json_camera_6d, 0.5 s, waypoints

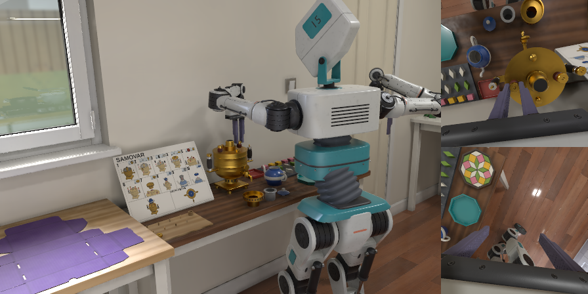R 718 -79 1907, 4 97 25, 80 13 -59, 128. L 94 -33 2057, 4 97 25, -83 17 -54, 23. Base. Camera 730, -4 -97 -25
{"right": {"position": [0.718, -0.079, 1.907], "rotation": [0.605, -0.222, 0.764, 0.795, 0.125, -0.593], "gripper": 0.128}, "left": {"position": [0.094, -0.033, 2.057], "rotation": [0.562, 0.187, -0.806, -0.826, 0.173, -0.536], "gripper": 0.023}, "base": [0.000, 0.000, 0.000]}

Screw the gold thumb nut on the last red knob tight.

{"right": {"position": [0.717, -0.079, 1.907], "rotation": [0.605, -0.222, 0.764, 0.795, 0.125, -0.593], "gripper": 0.128}, "left": {"position": [0.094, -0.033, 2.056], "rotation": [-0.471, 0.241, -0.849, -0.881, -0.085, 0.465], "gripper": 0.000}, "base": [0.000, 0.000, 0.000]}
